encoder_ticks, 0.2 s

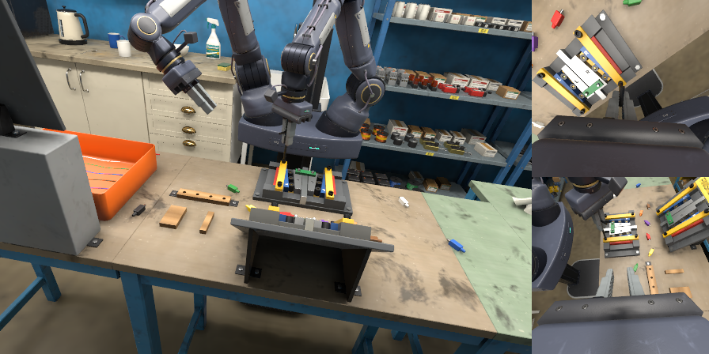R joints -9 23 -41 93 36 85 51, 432 -251 214, 0 71 -70, 100 1 0, 24. L joints -75 49 -49 102 21 57 157, 369 -38 126, -1 1 -100, -68 -73 0, 6. Torso joints 579. Base. Camera 1174 -26 487, -85 -6 -52, -14 99 10
1942,2307,1585,3107,2458,3019,2623,24,1196,2605,1493,3204,2291,2698,3833,6,579,0,0,2048

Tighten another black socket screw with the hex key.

1942,2307,1585,3107,2458,3018,2623,24,1190,2611,1481,3204,2304,2701,3873,0,579,0,0,2048
